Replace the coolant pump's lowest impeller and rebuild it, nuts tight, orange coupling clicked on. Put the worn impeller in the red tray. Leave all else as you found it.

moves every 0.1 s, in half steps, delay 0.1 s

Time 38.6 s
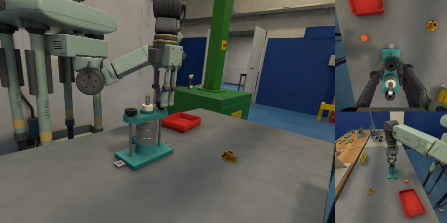C516 R499530380500600500585500447029e497487468

hold
hold
R498498499500500500510
R498498499500500500507
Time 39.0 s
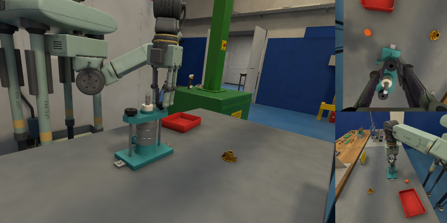C516 R499530380500600500587500451029e497487468

hold
hold
R502502501500526500500
R502502501500570500500
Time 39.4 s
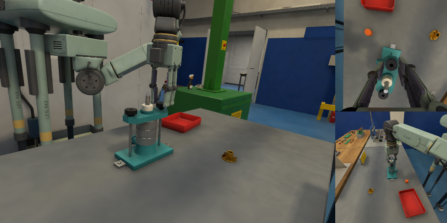C516 R498530379500600500583500445036e497488468

R500500500500600500500
R500500500500614500500e528554487
R500500500500614500500
R500502500500612500500e509518493
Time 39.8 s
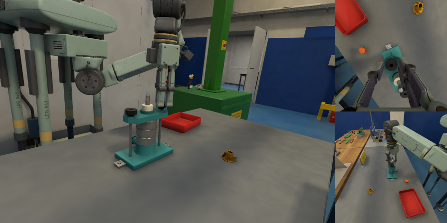C516 R498530380500600500530500405036e501495466

R500500500501614498500e500498500
R500500500501616498500e498496499
R500500500500614500500e501504498
R500500500500612500500e501502498
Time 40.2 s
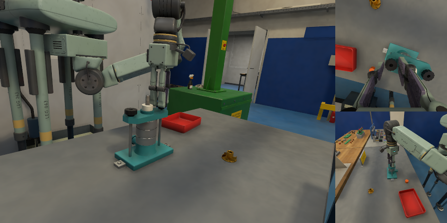C516 R498530379501600500450500414036e502497465

R500498500500614500500e499496502
R500500500500614500500e500500500
R500502500500614500500e499500502
R500500500500614500500e498496499
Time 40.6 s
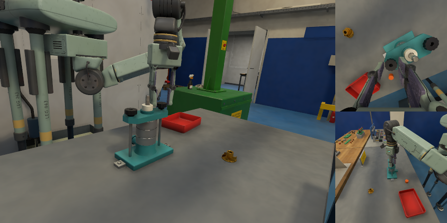C516 R498530380500600500402500479036e502498465

R500498500500614500500e499498502
R500500500500614500500e503504499
R500502500500614500500e503506497
R500500500500612500500e497496501
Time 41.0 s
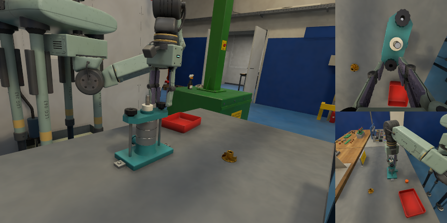C516 R499530379500600500419500558036e502498465

R500500500500616500500e498498499
R500500500501614498500e497494501
R500500500500616500500e503506497
R500500500500612500500e502504501
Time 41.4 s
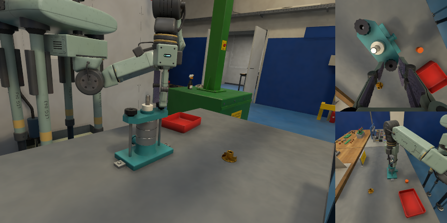C516 R498530380500600500500500600036e502498465

R500500500500612500500e500500500
R500500500501616498500e500498500
R500500500500590500500
R500500500500544500500
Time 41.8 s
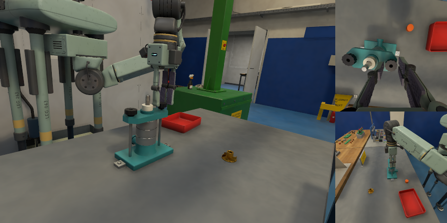C516 R498530380501600500566500575036e503498465

hold
hold
R500500500500500500463
hold
hold
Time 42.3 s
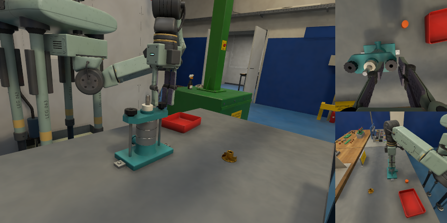C516 R498530380500600500574500568036e503500464

hold
hold
hold
hold
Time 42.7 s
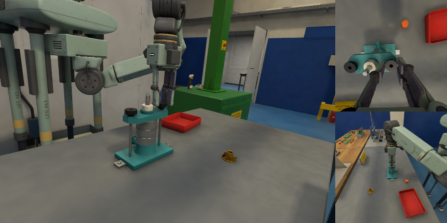C516 R499530379500600500574500568030e503500464

hold
R500500500500474500500
R500500500500430500500
R500498500500398500500e477454515
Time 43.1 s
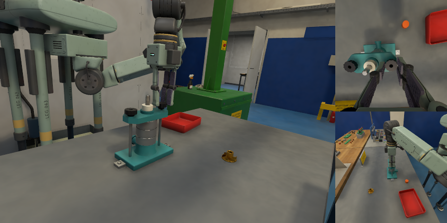C516 R498530379500600500564500577029e502497465

R500498500500388500500
R500498500500386500500e477458511
R500498500500386500500e487478506
R499498502500386500500e497496501
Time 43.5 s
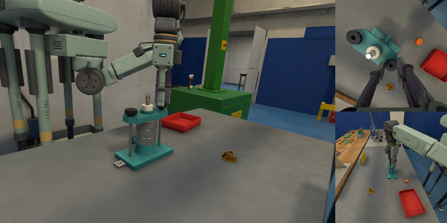C516 R498530379501600500487500599029e498489467

R499498502500388500500e504506499
R499498502500384500500e502502501
R499498502500386500500e502504501
R499498502498386499500e497496503
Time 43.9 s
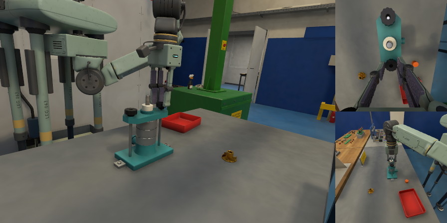C516 R499530379500600500424500565029e498489467

R499496502498388499500e499500502
R499496502500388500500e499500502
R499496502500386500500e497496501
R499496502500384500500e499498502
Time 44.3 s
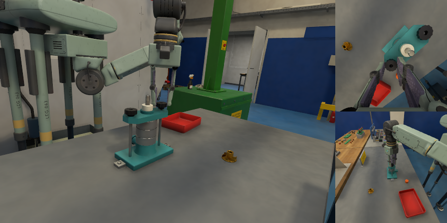C516 R499530379500600500401500488029e498489467

R497496501500386500500e502504501
R497496501500388500500e500500500
R497496501500386500500e502502501
R497496501500386500500e497496501
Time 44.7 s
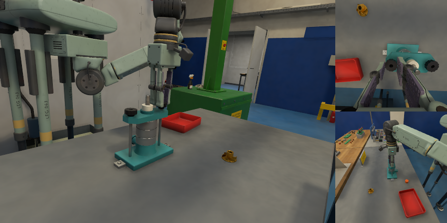C516 R499530379500600500452500412029e498489467

R497496501500386500500e499498497
R497496501500386500500e497498501
R497494501500386500500e497496501
R498494499500388500500e500500500
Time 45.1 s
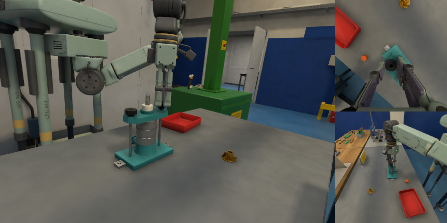C516 R499530379500600500532500405029e498489467

R498494499500386500500e495490502
R498494499498410499500
R500498500500454500500
R500502500500488500500
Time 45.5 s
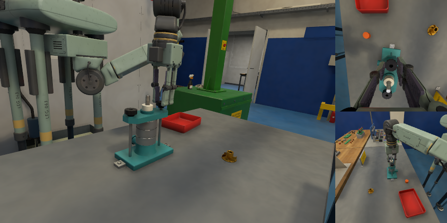C516 R498529379500600500584499446029e496486468

hold
hold
R500486500500502500500
R499474502500506500500
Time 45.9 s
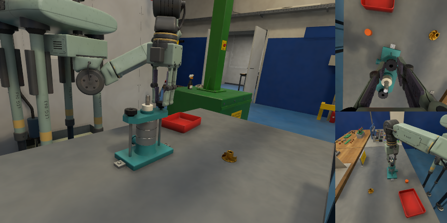C516 R498529379500600500587500451029e496486468

R492464505500514500500
R485460512500520500500
R476468519500524500500
R468486524500524500500e500508517
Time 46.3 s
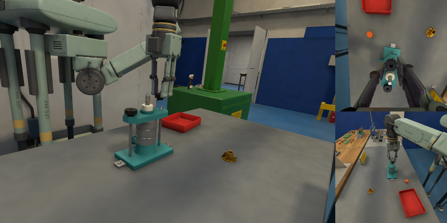C516 R497522381501600500582499443029e495484468

R456502533502528501500e504516525
R445512540502532501500e504520531
R442522543502536501500
R445534540501538503500
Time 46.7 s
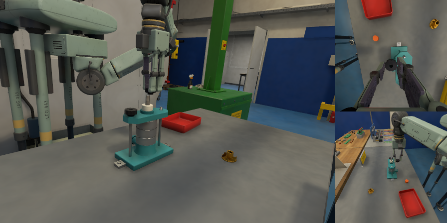C516 R488522387501600500569499427029e495486474

R454546534501538503500
R459556530500538500500
R468564524500538500500
R472572519501538503500e520560514
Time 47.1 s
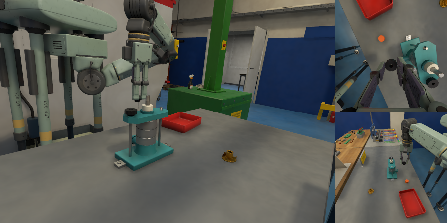C516 R477533396501600500543499410029e498497481

R480574514501538503500e516552510
R486574510500538500500e503528516
R492574505500536500500e503524516
R496574505500534500500e509538505
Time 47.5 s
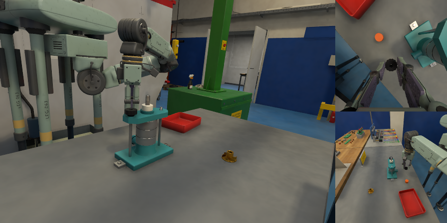C516 R473547398500600500519500402029e499504483

R499568502500524500500
R499554502498512499500
R498536499
R500524500500502500500
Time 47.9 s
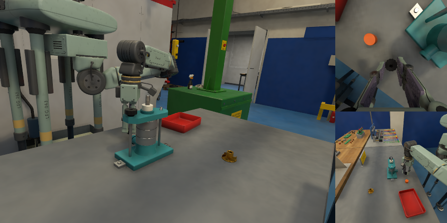C516 R472561399500600500501500400029e501511484

hold
hold
R500504500500500500514
hold
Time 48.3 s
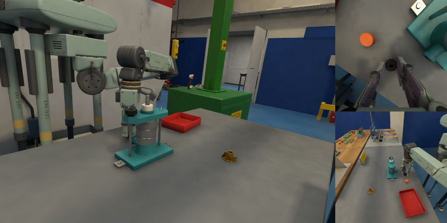C516 R472564399500600500500500400029e501513484

R500502500
hold
hold
hold
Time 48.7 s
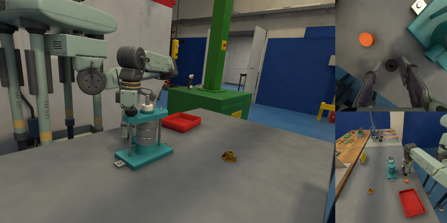C516 R472564399500600500500500400044e501513484

R500498500
R500488500
R500472500500502500500
R501448498500514500500
R501428496500526500493
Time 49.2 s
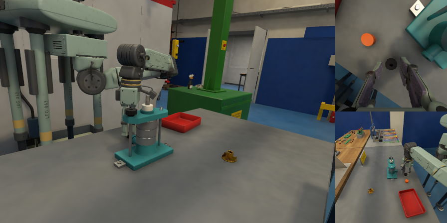C516 R472561399500600500500500400043e501511484

R500418494500534500500e489450490
R501416492500536500500e488446487
R503414486500538500500
R503416480500538500500
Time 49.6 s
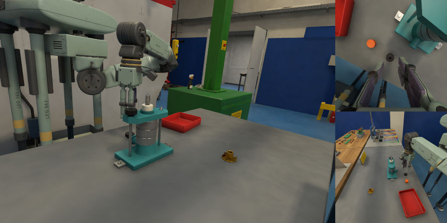C516 R473545398500600499477500403036e499503482

R507418470502538501500
R507422464502538501500
R508428454501538498500
R512434445501538498500
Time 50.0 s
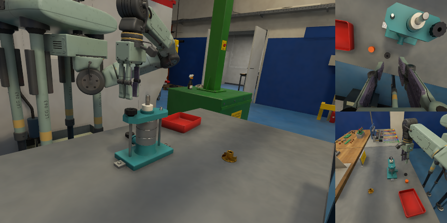C516 R474525391500600500448500415036e501495469

R514448433500538500500
R515460423500538500500e494468428
R515476423500536500500e490470433
R517488425499534497500
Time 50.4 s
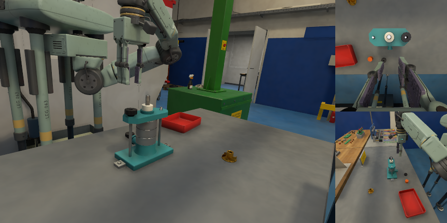C516 R477515376500600500427500432036e500489454

R516504433499530497500
R512520445500526500500
R509542458500528500500
R508562467498530499500
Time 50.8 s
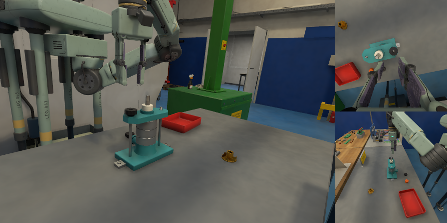C516 R479515364500600501415500448036e500490444

R505564481498526499500
R501552492498518499500e509520505
R500536500e501500515
R500528500498510499500e500496513
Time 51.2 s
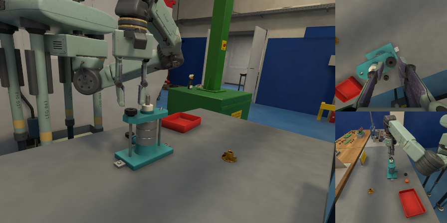C516 R480528360500600500406500465036e503497442

R500516500500544500500
R502506501500582500500e504510499
R500500500500602500500e503506499
R499498502500606500500e499498502
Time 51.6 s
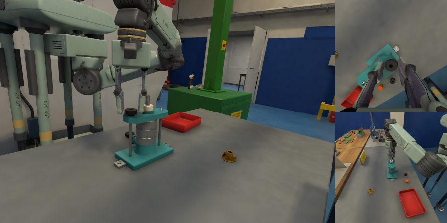C516 R480531360500600500400500505036e504498442

R500500500500606500500e501502498
R500500500500606500500e499498502
R500500500500608500500e501502498
R500500500500606500500e499498502
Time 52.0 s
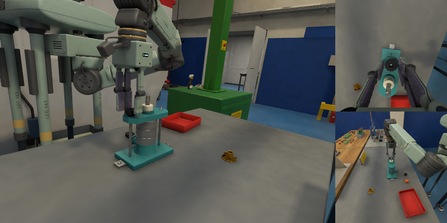C516 R480531360500600500432500573036e504498442

R500500500500608500500e501502498
R500500500501608498500e498498499
R500500500501608498500e501502498
R500500500500604500500e500498500
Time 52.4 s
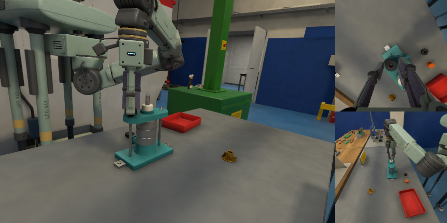C516 R480531360500600500495500600036e504498442

R500500500500608500500e500500500
R500500500500604500500e498498499
R500500500502606501500e501502498
R500500500500608500500e500498500
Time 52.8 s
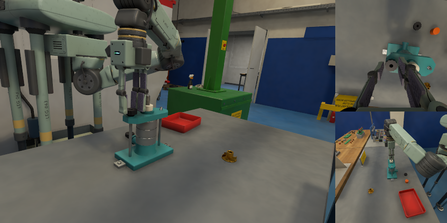C516 R480531360500600500566500575036e504498442

R500500500500608500500e501502498
R500500500500598500500
R500500500500564500500
R500500500500524500500
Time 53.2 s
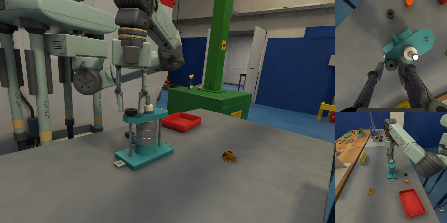C516 R480531360500600500600500503036e504501441

hold
R500500500501500498463
hold
R500500500500500500500
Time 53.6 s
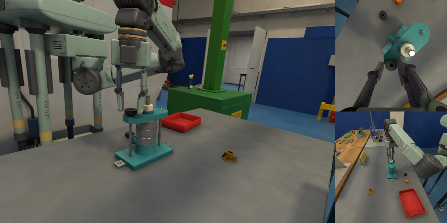C516 R480531360500600500600500498036e504501441

R500500500
hold
hold
hold
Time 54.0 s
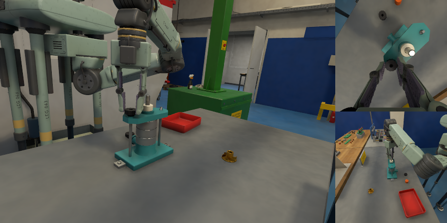C516 R480531360500600500600500498030e504501441

hold
hold
hold
hold
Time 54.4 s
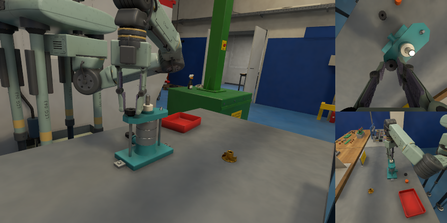C516 R480531360500600500600500498029e504501441

hold
R500502500
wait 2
R500502500500456500500
R500502500500412500500e488464517
R500502500500394500500
R500502500500392500500
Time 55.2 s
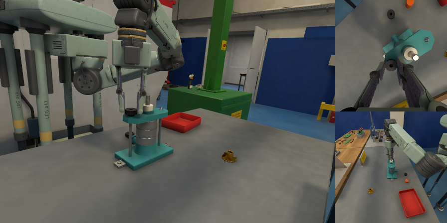C516 R480531360500600500596500529029e503497442

R500502500500392500500
R500502500498390499500e491478512
R500502500498390499500e496492505
R500502500500390500500e502502501
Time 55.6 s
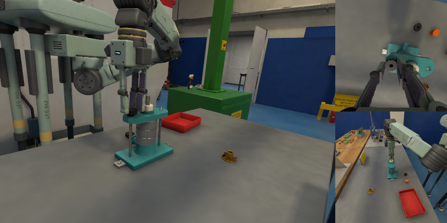C516 R480531360501600500547500588029e500490445

R500502500499392502500e499496504
R500502500497394501500e501500504
R500502500498394499500e502506501
R500502500498392499500e501502503
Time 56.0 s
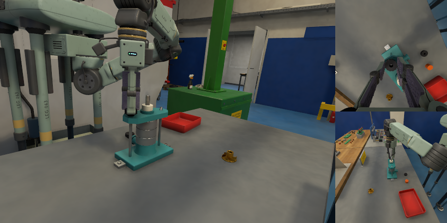C516 R480531360500600500470500595029e500489445

R500502500498392499500e504506501
R500502500498392499500e499496504
R500502500498392499500e499500502
R500502500498394499500e499500502
